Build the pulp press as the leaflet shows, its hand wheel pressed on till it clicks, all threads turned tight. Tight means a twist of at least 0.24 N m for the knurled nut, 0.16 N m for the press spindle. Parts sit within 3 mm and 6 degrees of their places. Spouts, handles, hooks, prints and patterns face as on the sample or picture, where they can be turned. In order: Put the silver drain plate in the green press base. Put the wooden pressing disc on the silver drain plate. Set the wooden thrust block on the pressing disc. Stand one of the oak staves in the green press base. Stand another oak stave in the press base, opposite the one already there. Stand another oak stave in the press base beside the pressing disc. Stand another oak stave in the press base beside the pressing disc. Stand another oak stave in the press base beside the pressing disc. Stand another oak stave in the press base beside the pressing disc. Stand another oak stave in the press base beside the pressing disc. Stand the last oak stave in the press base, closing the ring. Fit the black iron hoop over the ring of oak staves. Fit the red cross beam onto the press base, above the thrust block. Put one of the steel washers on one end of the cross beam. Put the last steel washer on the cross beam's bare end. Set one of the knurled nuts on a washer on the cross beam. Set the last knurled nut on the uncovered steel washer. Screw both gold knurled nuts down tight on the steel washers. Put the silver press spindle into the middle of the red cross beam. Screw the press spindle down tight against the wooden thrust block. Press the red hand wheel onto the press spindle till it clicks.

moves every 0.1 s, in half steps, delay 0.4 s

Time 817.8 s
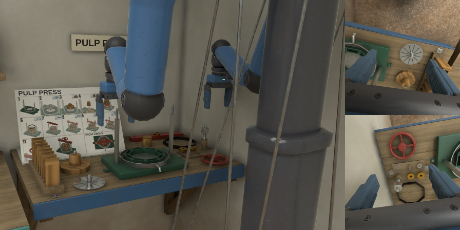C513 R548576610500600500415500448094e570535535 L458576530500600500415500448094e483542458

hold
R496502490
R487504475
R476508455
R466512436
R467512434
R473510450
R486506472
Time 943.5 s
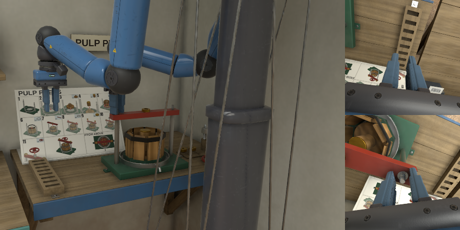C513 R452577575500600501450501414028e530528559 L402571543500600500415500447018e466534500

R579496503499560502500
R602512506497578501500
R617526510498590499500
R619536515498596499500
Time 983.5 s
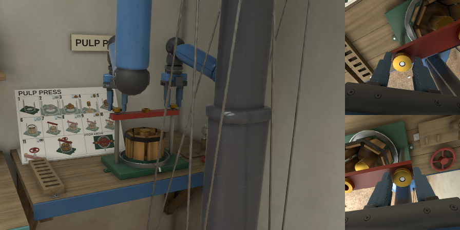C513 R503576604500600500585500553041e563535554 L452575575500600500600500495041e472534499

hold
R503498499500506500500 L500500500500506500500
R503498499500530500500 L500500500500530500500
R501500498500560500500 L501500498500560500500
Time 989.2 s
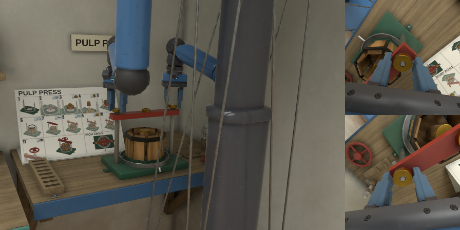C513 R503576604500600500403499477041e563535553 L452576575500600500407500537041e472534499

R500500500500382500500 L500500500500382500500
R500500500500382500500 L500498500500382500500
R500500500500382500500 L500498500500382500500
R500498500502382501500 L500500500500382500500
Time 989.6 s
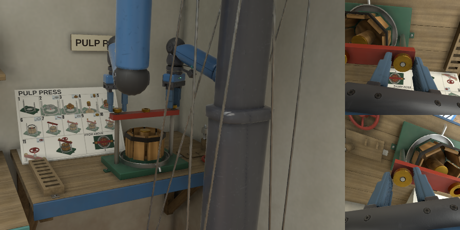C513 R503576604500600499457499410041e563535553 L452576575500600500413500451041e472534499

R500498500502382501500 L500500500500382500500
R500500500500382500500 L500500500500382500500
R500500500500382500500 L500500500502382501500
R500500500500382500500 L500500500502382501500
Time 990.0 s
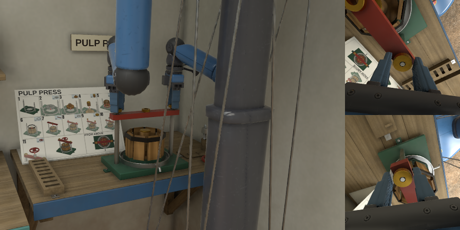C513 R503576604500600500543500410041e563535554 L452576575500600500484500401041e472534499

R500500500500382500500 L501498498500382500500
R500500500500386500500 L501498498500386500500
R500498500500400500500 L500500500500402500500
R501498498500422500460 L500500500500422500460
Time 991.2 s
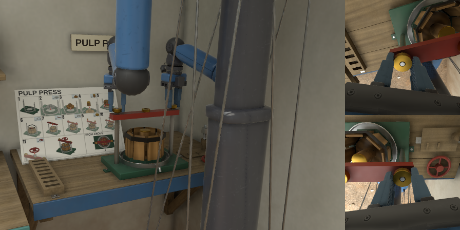C513 R503576604500600500577500564033e563535554 L452576575500600500600500508033e472534499

R502500501500590500500 L500500500500590500500
R500500500500610500500 L500500500500610500500
R500500500500616500500 L500500500500616500500
R500500500500618500500 L502500501500618500500
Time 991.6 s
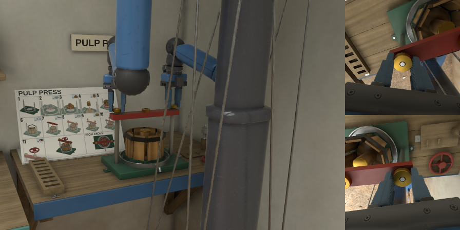C513 R503576604500600500586500550032e563535554 L452576575500600500600500492033e472535499

R500500500500618500500 L502500501500618500500
R500500500500618500500 L502500501500618500500
R500500500500618500500 L502500501500618500500
R500500500500618500500 L502500501500618500500
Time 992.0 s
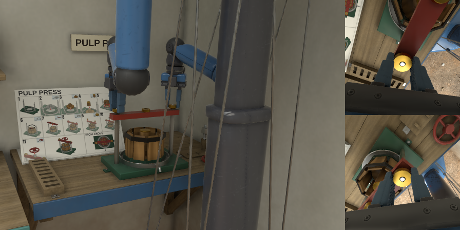C513 R503576604500600500596500472032e563535554 L452576575500600501562500422033e472534499

R500500500500618500500 L503500499500618500500
R500500500500618500500 L501500498500618500500
R500500500500618500500 L501500498500618500500
R500500500500618500500 L501498498500618500500
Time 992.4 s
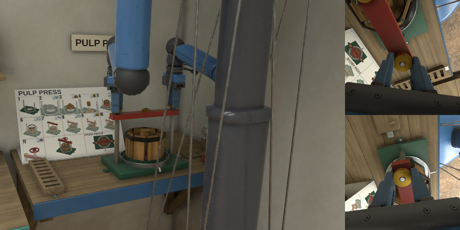C513 R503576604500600500538500407032e563535553 L452576575500600500478501402033e472534499

R500500500500618500500 L501498498500618500500
R500500500500618500500 L501498498500618500500
R500500500498618499500 L501498498500618500500
R500500500498618499500 L501498498500618500500
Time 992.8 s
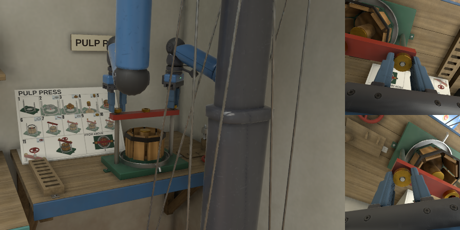C513 R503576604500600500452500412032e563535553 L452576575500600500410500456033e472534499

R502500501500618500500 L501498498500618500500
R502500501501618498500 L501498498500618500500
R502500501501620498500 L501498498500620500500
R502500501501618498500 L501498498500618500500
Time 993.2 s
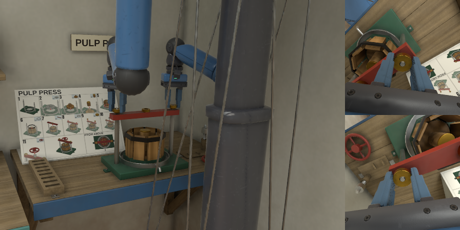C513 R503576604500600499402500483032e563535553 L452576575500600500409500542033e472534499

R502500501501618498500 L500498500500618500500
R502500501501618498500 L500498500500618500500
R502500501500618500500 L500498500500618500500
R502500501500616500500 L500498500500616500500
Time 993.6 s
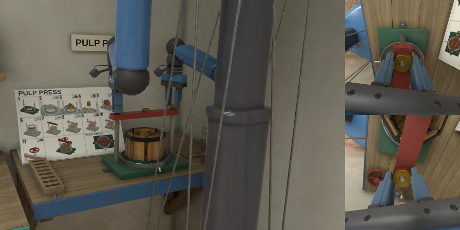C513 R503576604499600500425500566032e563535553 L452576575500600500476500597033e472534499

R502500501500600500500 L500498500500600500500
R502500501500578500500 L500498500500578500500
R502500501500544500500 L500498500500544500500
hold
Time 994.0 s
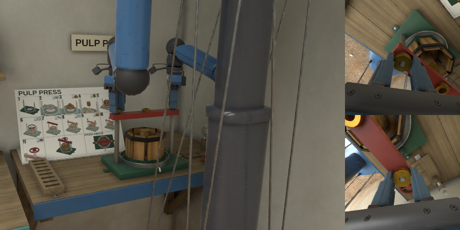C513 R503576604499600500504500600032e563535553 L452576575500600500561500580033e472534499

L500498500500502500500
hold
R502500501500500500510 L500498500500500500510
R502500501500500500508 L500498500500500500508
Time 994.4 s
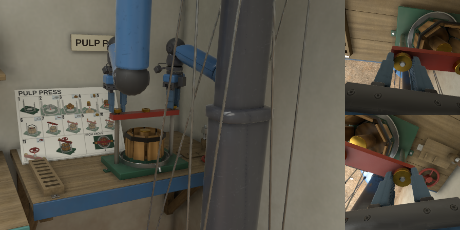C513 R503576604500600501549500587032e563535553 L452576575500600500590500543033e472534499

hold
hold
R500500500498494499500 L500500500500496500500
R499500497500472500500 L500500500500472500500
R498498499500446500500 L501500498500444500500
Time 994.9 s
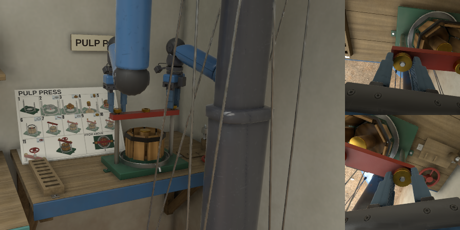C513 R503576604500600501550500587041e563535553 L452576575500600500590500543042e472534499

R500498500500416500500 L501500498500416500500
R500500500500392500500 L500500500500394500500
R501500498500384500500 L500500500500384500500
R500500500500382500500 L500500500500382500500
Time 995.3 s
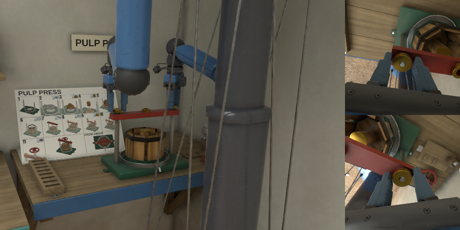C513 R503576604500600500536500593040e563535553 L452576575500600500583500556041e472534499

R500500500500382500500 L500500500500382500500
R500500500500382500500 L500500500500382500500
R500498500500382500500 L501498498500382500500
R500498500500382500500 L501498498500382500500
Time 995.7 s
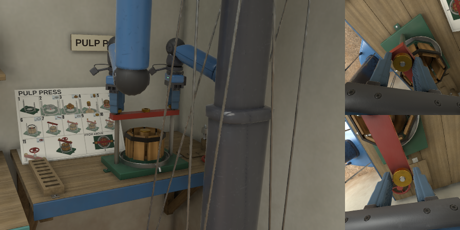C513 R503576604500600500459500591040e563535553 L452576575500600500518500598041e472534499

R500500500500382500500 L502500501500382500500
R500500500500386500500 L502500501500386500500
R500500500500406500500 L500500500500406500500
R500498500500430500460 L500500500500430500460
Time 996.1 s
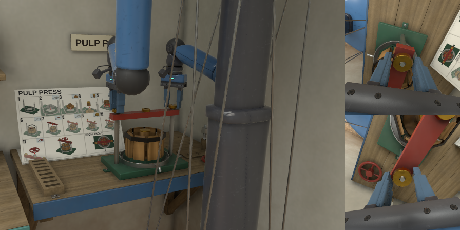C513 R503576604500600500403500525040e563535553 L452576574500600500435500576041e472534499

R501500498500460500500 L500500500500460500500
hold
hold
R500498500
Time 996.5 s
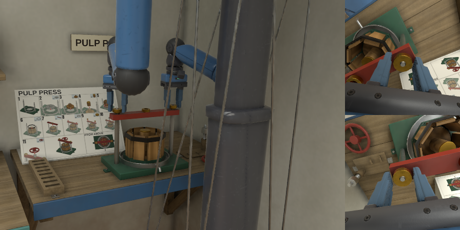C513 R503576604500600500413500450040e563535553 L452576575500600500400500509041e472534499

hold
R500498500500506500500 L500498500500506500500
R500498500500532500500 L501498498500534500500
R500498500500566500500 L501498498500566500500
R500498500500592500500 L501498498500592500500
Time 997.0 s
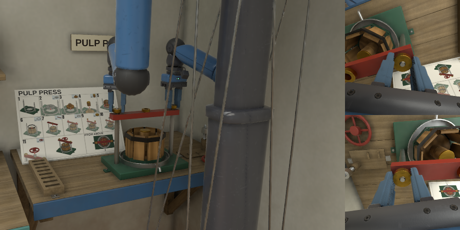C513 R503576604500600500420500441032e563535553 L452576575500600500400500498032e472534499

R500498500500610500500 L501498498500610500500
R500498500500616500500 L501498498498616499500
R502498501500618500500 L500498500498618499500
R502498501500618500500 L500498500498618499500
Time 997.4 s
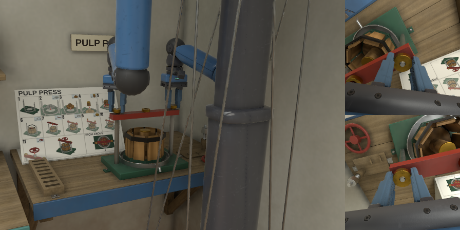C513 R503576604500600500407500463032e563535553 L452576575500600500403500523032e472535499

R502498501500616500500 L501498498498614499500
R502498501500602500500 L501498498498602499500
R502498501500582500500 L501498498498582499500
R500498500500550500500 L501498498500550500500
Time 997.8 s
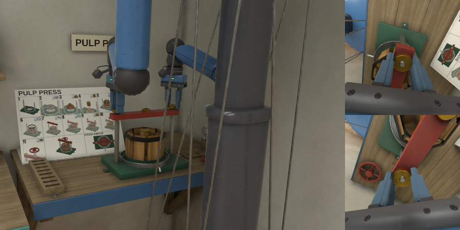C513 R503576604500600500411500546032e563535553 L452576575500600500454500589032e472534499

R500498500500522500500
L500498500500506500500
hold
hold
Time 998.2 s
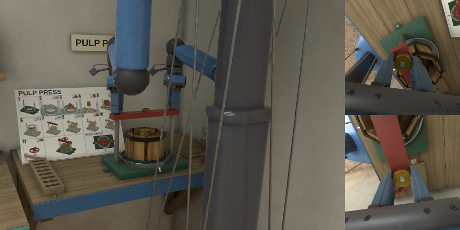C513 R503576604500600500464500593033e563535553 L452576575500600500525500597033e472534499

hold
hold
R500496500
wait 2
L500498500500522500500
L500498500500540500500
L500498500500530500500
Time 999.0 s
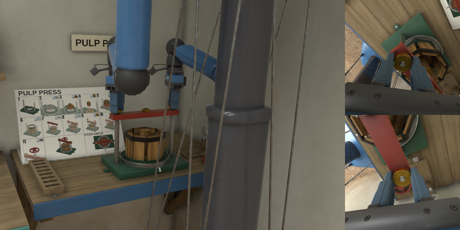C513 R503576604500600500472500596033e563535553 L452576575500600500533500594033e472535499

hold
L500498500500504500500
hold
R500496500500502500511 L500498500500504500512
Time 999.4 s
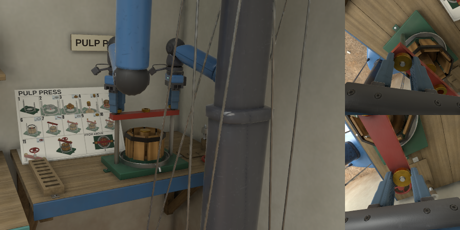C513 R503576604500600500472500596033e563535553 L452576575500600500549500587032e472534499

hold
hold
hold
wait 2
R500498500 L501496498
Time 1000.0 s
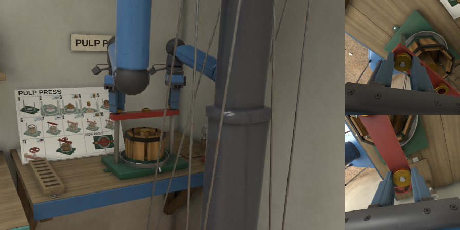C513 R503576604500600500472500596033e563535553 L452576575500600500550500586032e472534499

R500484500 L501482498
R502470501500498500500 L497468497
R515470506500486500500 L485464483504500502500
R529478514500468500503 L472468462506500502540
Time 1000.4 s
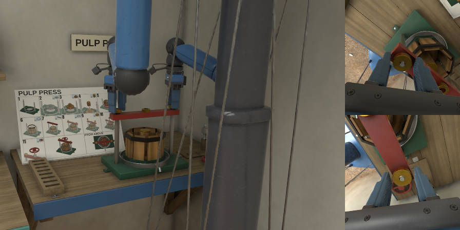C513 R503576604500600500473500596044e563534553 L452576575500600500551500586044e472534499

R546494526500444500500 L455484438502500501540
R558508537499424497500 L437498422498500499540
R559526546496412494500 L431506417498500499540
R553540550493406491500 L433510422497500501533
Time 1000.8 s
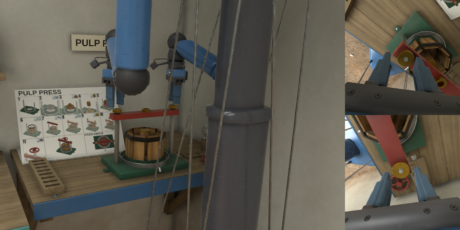C513 R505571605500600500466500594044e563534554 L450570572499600502551499586044e472534499

R549546553490404492500 L448510439496500500500
R548548555488404493500 L465506459
R549548553487404495500 L483502480
R552548552485404494500
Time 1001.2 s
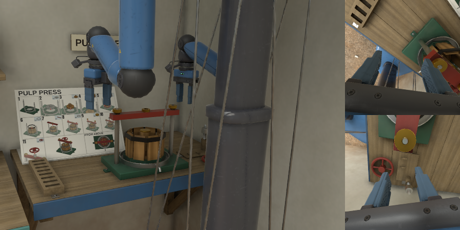C513 R517574614502600498420503559047e564535553 L437569555500600502551499586082e476534490

R553548550483404495500
R548546551481406499500
R545542547481412499500
R539538542483422499500
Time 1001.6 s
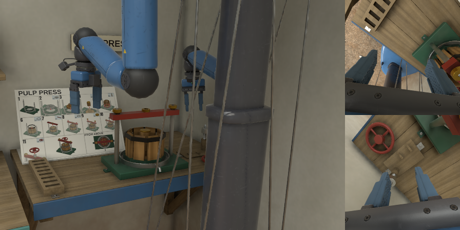C513 R528585625510599493401510491047e561534559 L430570548500600500551500586094e479534488

R530530532487440501500
R520518519491462501500
R510508508496480498500
hold
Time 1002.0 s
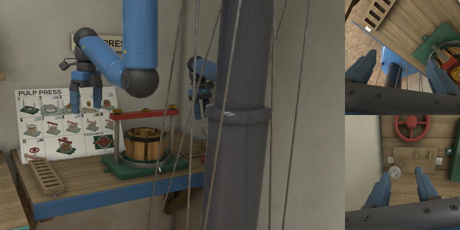C513 R539595636518598488429505429047e558533568 L430570548500600500551500586094e479534488

hold
hold
R500514500
R498530499
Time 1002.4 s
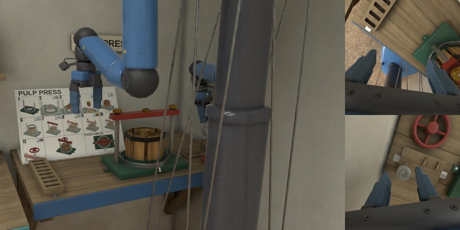C513 R542598640521597487450500414047e557532573 L430570548500600500551500586094e479534488

R499538497
R500540500
R500538500
R500532500
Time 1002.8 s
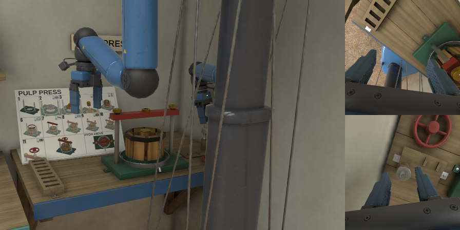C513 R542600640521597488449500414047e557532573 L430570548500600500551500586094e479534488

R500518500
hold
R500500500
R501500498499500502460
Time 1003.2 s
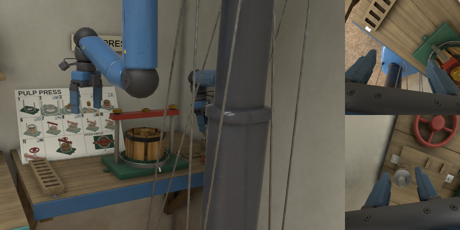C513 R542609640521597487449500414047e556531574 L430570548500600500551500586094e479534488

R501500498499500502460
R500498500500500500460
hold
hold
R500500500500500500466
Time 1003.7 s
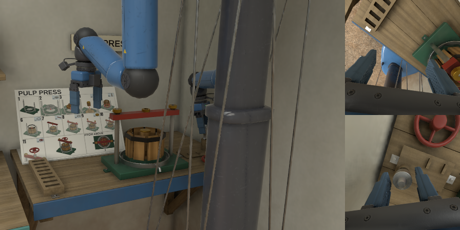C513 R542611640521597487449500414047e556531575 L430570548500600500551500586094e479534488

hold
hold
hold
hold
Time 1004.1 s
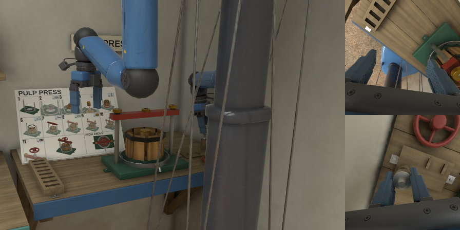C513 R542611640521597487449500414031e556531575 L430570548500600500551500586094e479534488

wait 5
R500502500
hold
hold
R500482500
R500460500
R500444500
R501438498
R497440497500498500500
R491446496501492503500
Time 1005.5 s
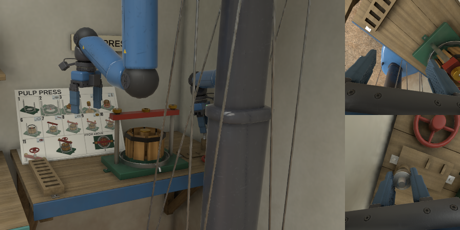C513 R542609640521597487449500414031e556531575 L430570548500600500551500586094e479534488

R475450487499472508500
R455450477496450514500
R438448467497428518500
R424444459499412519500
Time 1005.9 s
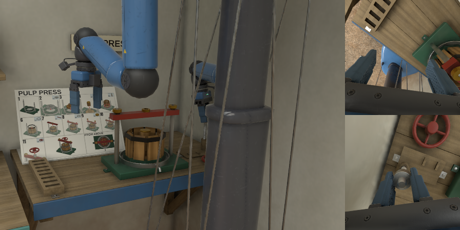C513 R542597640521597488450500413031e557532572 L430570548500600500551500586094e479534488

R417442454499404517500
R415442454502402516500
R416442456505402515500
R416444456505402513500
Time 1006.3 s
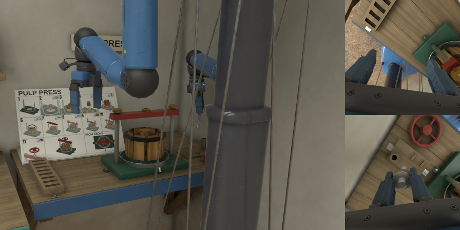C513 R533586635515599493484495401031e558533567 L430570548500600500551500586094e479534488

R416444456509402510500
R416444456511402509500
R419446451515402506500
R421448445516402504500
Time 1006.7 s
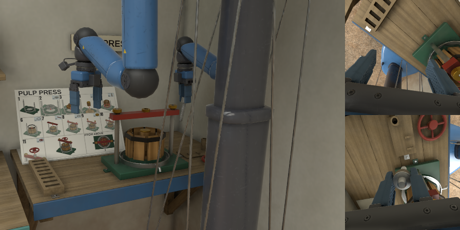C513 R514573625505600502555499416031e558534561 L430570548500600500551500586094e479534488

R429452436517402501500
R435460427518404499500
R444472422517414496500
R456484423515426495500
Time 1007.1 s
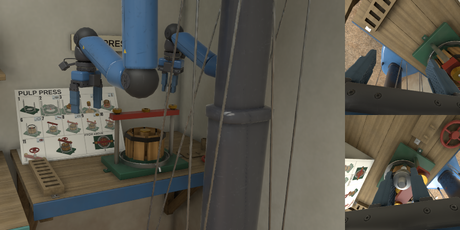C513 R496561615494599511597508476031e555534560 L430570548500600500551500586094e479534488

R469494439510446496500
R480500459505466498500
R491502481503484499500
hold
